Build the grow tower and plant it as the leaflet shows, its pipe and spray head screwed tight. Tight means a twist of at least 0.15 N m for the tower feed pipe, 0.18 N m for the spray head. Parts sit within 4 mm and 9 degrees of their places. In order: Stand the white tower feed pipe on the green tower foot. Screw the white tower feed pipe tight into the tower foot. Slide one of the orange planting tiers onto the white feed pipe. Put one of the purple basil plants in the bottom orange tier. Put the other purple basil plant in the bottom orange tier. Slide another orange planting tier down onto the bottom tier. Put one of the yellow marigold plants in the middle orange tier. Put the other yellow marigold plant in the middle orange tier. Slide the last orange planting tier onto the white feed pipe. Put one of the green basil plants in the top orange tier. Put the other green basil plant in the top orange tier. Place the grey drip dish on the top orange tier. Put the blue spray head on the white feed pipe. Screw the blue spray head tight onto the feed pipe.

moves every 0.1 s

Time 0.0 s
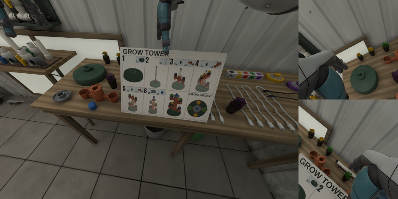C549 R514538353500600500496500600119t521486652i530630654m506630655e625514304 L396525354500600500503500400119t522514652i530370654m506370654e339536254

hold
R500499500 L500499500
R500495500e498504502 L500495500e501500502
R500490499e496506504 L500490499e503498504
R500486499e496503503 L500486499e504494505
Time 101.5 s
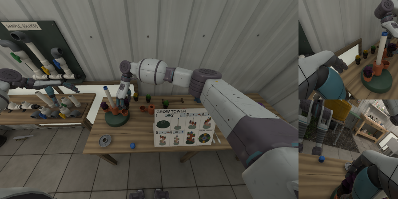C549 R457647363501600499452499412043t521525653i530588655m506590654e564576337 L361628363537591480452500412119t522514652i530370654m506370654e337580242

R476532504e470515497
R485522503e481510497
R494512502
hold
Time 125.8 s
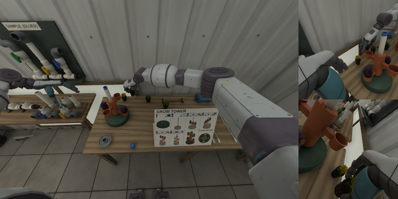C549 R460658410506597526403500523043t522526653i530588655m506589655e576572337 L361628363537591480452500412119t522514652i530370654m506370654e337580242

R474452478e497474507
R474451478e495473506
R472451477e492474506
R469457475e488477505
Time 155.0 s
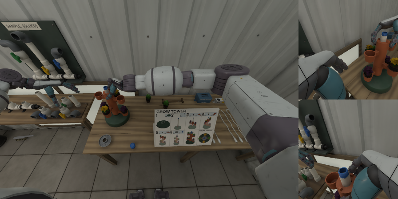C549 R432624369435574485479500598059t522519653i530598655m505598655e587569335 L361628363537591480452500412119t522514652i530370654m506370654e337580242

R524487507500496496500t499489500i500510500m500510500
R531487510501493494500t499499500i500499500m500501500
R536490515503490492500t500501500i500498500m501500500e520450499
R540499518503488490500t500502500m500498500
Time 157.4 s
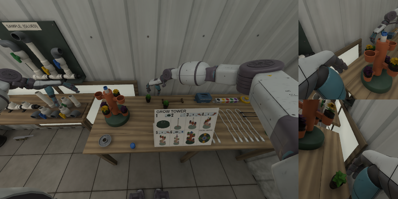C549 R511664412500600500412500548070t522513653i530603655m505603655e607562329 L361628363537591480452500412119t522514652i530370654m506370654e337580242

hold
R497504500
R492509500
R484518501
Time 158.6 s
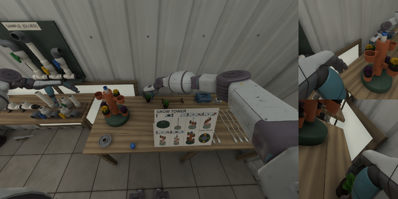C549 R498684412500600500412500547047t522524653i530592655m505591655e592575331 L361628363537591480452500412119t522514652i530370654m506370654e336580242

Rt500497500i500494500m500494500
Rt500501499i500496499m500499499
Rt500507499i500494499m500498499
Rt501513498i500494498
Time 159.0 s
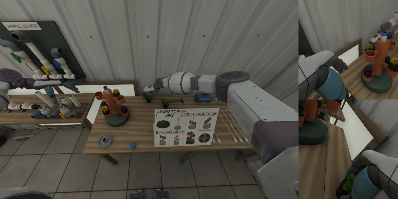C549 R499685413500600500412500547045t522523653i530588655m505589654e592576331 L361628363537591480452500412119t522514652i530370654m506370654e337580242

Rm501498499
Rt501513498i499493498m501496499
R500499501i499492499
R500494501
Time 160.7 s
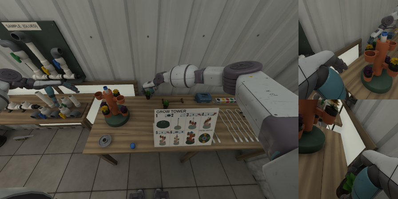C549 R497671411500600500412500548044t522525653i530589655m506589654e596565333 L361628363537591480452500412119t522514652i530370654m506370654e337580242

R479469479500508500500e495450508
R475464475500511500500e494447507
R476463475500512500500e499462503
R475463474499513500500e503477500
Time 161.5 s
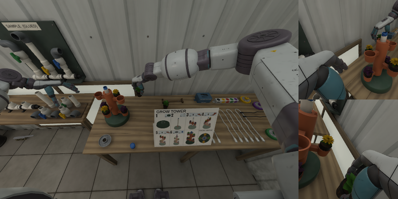C549 R478641393500600500432500574044t522525653i530589655m506589654e595540335 L361628363537591480452500412119t522514652i530370654m506370654e336580242

R474456475500514500500e489479503
R473456475499514500500e484477503
R474457474499514500500e481477504
R472460472499515500500e476478505
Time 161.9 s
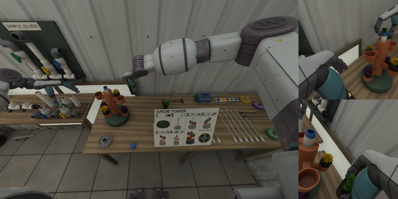C549 R468623383499600500448500586044t522525653i530589655m506589654e590532336 L361628364537591480452500412119t522514652i530370654m506370654e337580242

R469467469500515499500e469482507
R466477467500514499500e462486507
R464489465500513499500e458492508
R470500471499510500500e463499507
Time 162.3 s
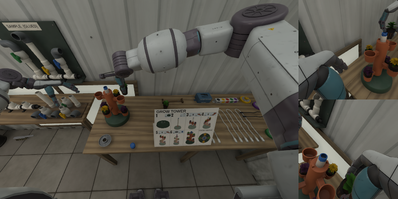C549 R456613370500600500466500594044t522525653i530589655m506589654e577527339 L361628364537591480452500412119t522514652i530370654m506370654e337581242

R479503480500506500500
R490502491
hold
hold
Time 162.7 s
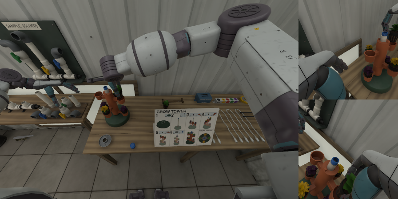C549 R450614364500600500472500596044t522525653i530589655m506589654e570527340 L361628363537591480452500412119t522514652i530370654m506370654e337580242

hold
hold
R500504500
R500508500
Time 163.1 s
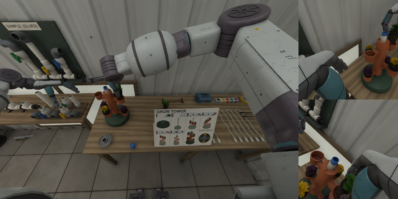C549 R450614364500600500471500596044t522525653i530589655m506589654e570527340 L361628363537591480452500412119t522514652i530370654m506370654e337580242

R500513500
R500515500
R500517500
R500516500e497508501
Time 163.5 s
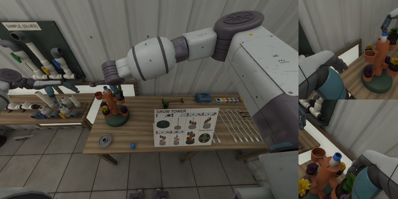C549 R450620364500600500471500596044t522525653i530589655m506589654e569531341 L361628363537591480452500412119t522514652i530370654m506370654e337580242

R500515500e497506501
R500514500
R500512500
R500507500
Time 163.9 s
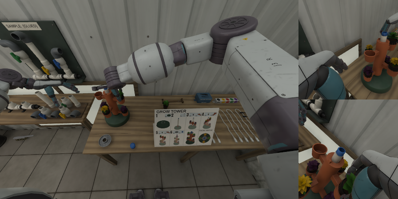C549 R450626364500600500472500596044t522525653i530589655m506589654e569534341 L361628363537591480452500412119t522514652i530370654m506370654e337580242

hold
hold
hold
hold
R499500500t501506499i500496499m500498500
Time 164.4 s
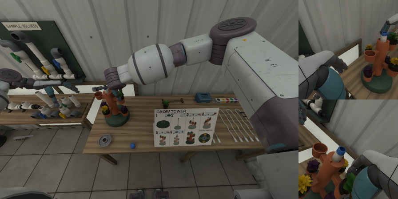C549 R450626364500600500471500596044t522525653i530589655m506589654e569535341 L361628363537591480452500412119t522514652i530370654m506370654e337580242

R499499500t501500500i500499500m500499500
Rt500499500i500501500m500501500
R500499500
Rt499500500i500501500m500502500
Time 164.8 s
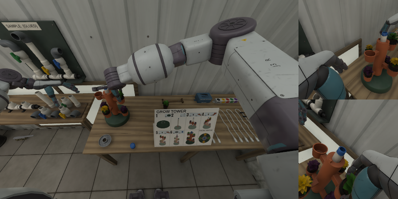C549 R450626364500600500471500596047t522523653i530590655m506590654e568535341 L361628363537591480452500412119t522514652i530370654m506370654e337580242

R500498500t500499500i500501500
R500492500t500495500i500506500m500505500
R501484500t500492500i500510500m500508500
R503473501t500490500i500511500m500511500e505481497
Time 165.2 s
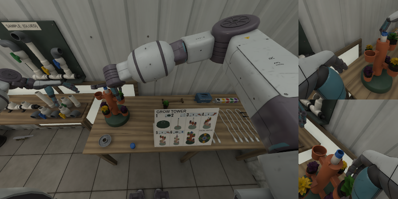C549 R450622364500600500471500596060t522517653i530598655m506597655e569533341 L361628363537591480452500412119t522514652i530370654m506370654e337580242

R507468501t500494500e509477496
R518470504e521479494
R531482507e533488493
R544498510499499500500e543497491
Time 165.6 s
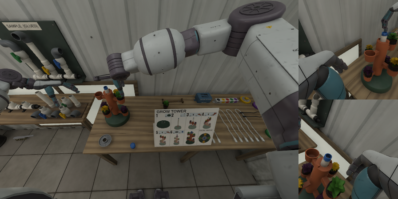C549 R459612366500600500471500596070t522513653i530603655m506603654e577526339 L361629363537591480453500412119t522514652i530370654m506370654e337580242

R551512512499498500500e549505489
R554521511500497500500e551511487
R554523511500496500500e551512484
R553523511500496500500e549511482
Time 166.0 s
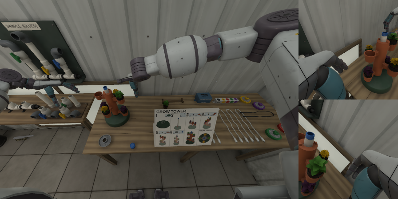C549 R480620371500600500467500594070t522513653i530603655m506603654e596529333 L361628363537591480453500412119t522514652i530370654m506370654e336580242

R553522512500496500500e548511480
R553523511500496500500e546511479
R553523511499495500500e544511477
R553523512499496500500e541509476
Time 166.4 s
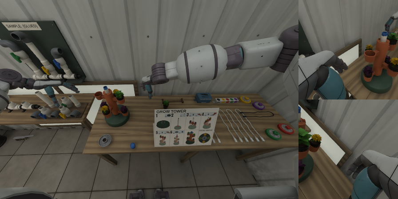C549 R501629375500600499461500592070t522513653i530603655m506603654e615533325 L361628363537591480453500412119t522514652i530370654m506370654e337581242

R553523512500496500500e539509475
R552526511500496500500e535510476
R550528511500495500500e532510477
R548530511500496500500e527511479
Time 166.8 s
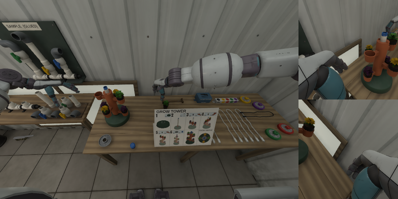C549 R521639380499600500455500589070t522513653i530603655m506603654e629537316 L361628364537591480453500412119t522514652i530370654m506370654e337581242

R547535510500496500500e523513482
R545537509500496500500e519513484
R544538510500496500500e515512486
R542535510500496500500
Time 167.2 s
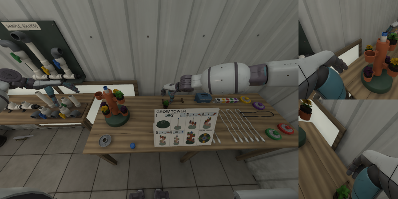C549 R539654384499600500450500587070t522513653i530603655m506603654e637542309 L361628364537591480453500412119t522514652i530370654m506370654e337580242

R539535508500496500500
R530527506e509514491
R519516505e508516492
R509507502e506511494
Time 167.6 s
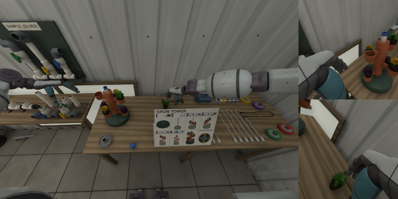C549 R550663386499600500448500585070t522513653i530603655m506603654e641547305 L361628363537591480453500412119t522514652i530370654m506370654e337580242

R503503500e502506498
Re500501500
hold
hold
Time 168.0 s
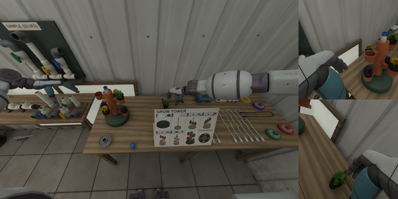C549 R550664386499600500448500585070t522513653i530603655m506603654e642548304 L361628363537591480452500412119t522514652i530370654m506370654e337580242

R497504502
R493509505
R486519509
R481525513
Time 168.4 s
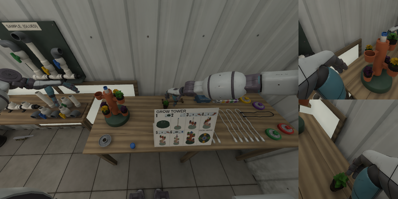C549 R546668388499600499448500585070t522513653i530603655m506603654e639550307 L361628363537591480452500412119t522514652i530370654m506370654e336580242

R479530514
R480528514t500504500i500499500m500498500
R487527509t500508500i499500500m500495500
R495525504t500510500m500492500
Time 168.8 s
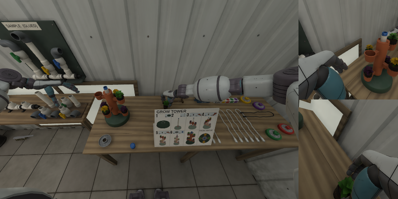C549 R540680392500600499448501585063t522518653i530603655m506600655e631559313 L361628363537591480452500412119t522514652i530370654m506370654e337580242

R500520500t500511500i500501500m500490500
R500515500t500510500m500489500e495508502
R500509500t500499500i500498500m500500499e496503502
R500504500500499499500t500501499i500494499m500501499e498501501
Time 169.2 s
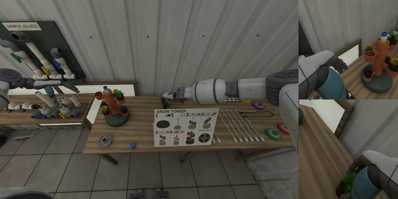C549 R540685393499600500448500585052t522525653i530602655m506592654e628563315 L361628364537591480452500412119t522514652i530370654m506370654e337580242

Rt500506498i500491499m500500499e500502500
R500500500500500500500t500510498i500492499m500496499
Ri500494500m500496500
Rt500507500i500496500m500494500
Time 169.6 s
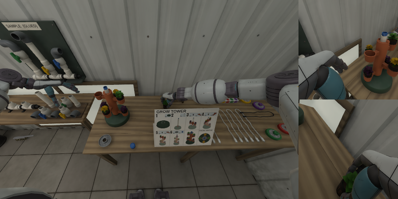C549 R540685393500600499447500585044t522529652i530594654m506592654e628564314 L361628363537591480452500412119t522514652i530370654m506370654e337580242

Ri500496500
R500499500t500509499i500495500m500493499
R500494500t500510498
R500487500t500511498i500495499m500493498
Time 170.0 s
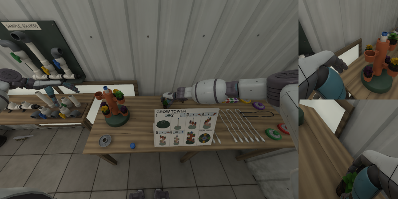C549 R540684393500600499447500585043t522528653i530593655m505591655e629563314 L361628363537591480452500412119t522514652i530370654m506370654e337580242

R500477500
R500472500e505478499
R500474500
R500483500
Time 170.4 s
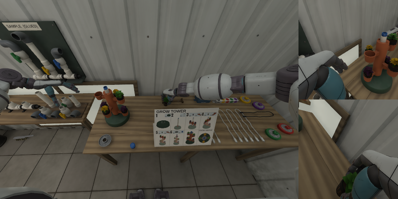C549 R540674393500600500448500585043t522528653i530593654m505591654e631557314 L361628364537591480452500412119t522514652i530370654m506370654e337581242

R500494499
R500497500
hold
hold
hold
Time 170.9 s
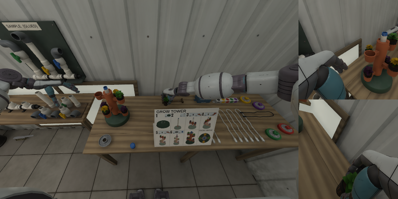C549 R540673393500600499447500585043t522528653i530593654m505591654e631555313 L361629363537591480452500412119t522514652i530370654m506370654e337581242

R497493500
R492485499
R486470499
R480459496e498475504
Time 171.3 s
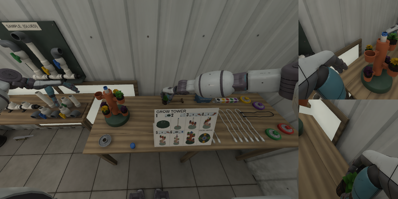C549 R537667392500600499447500585043t522528653i530593654m505591654e631553313 L361628363537591480452500412119t522514652i530370654m506370654e337580242

R477448497e497469504
R475447496e496469504
R475447496e495470504
R474447496e494470504
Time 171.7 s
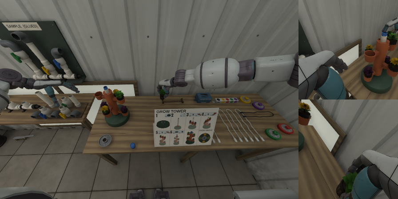C549 R528647391500600500448500585043t522528653i530593654m505591654e630541315 L361629364537591480452500412119t522514652i530370654m506370654e337581242

R475446496e493470504
R475445497e491469504
R475447496e490470504
R475446496e490470503
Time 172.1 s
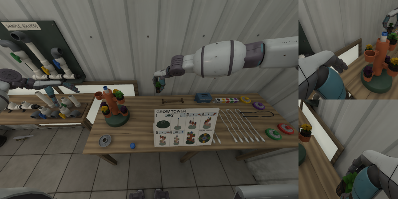C549 R518625389500600500448500585043t522528653i530593654m505591654e627529316 L361628363537591480452500412119t522514652i530370654m506370654e337580242

R475446496e488471503
R475447496e488471502
R474446497e487471502
R472448496e484471503
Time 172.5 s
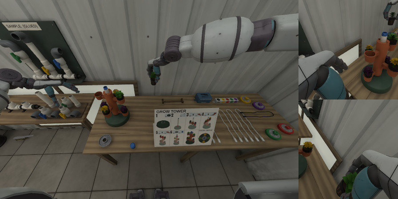C549 R508603388500600500448500585043t522528653i530593654m505591654e622517317 L361628364537591480452500412119t522514652i530370654m506370654e337580242

R466455494e479475507
R458461494e471477511
R450476493e463484517
R445488492e457488520
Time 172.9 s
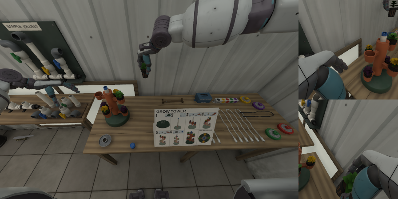C549 R492588386500600500448500585043t522528653i530593654m505591654e611508322 L361628364537591480452500412119t522514652i530370654m506370654e337581242

R442498492e453492521
R441498492e451493519
R441498491e450495517
R442500490e450497516
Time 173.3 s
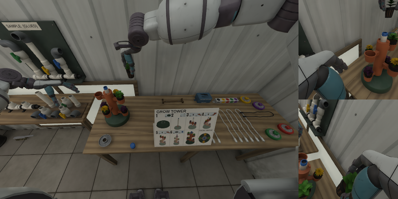C549 R469587382500600499448501585043t522528653i530593654m505591654e592505329 L361628364537591480452500412119t522514652i530370654m506370654e337580242

R442502491e449500515
R442500492e448499512
R441499491e447499509
R441500491e447500507
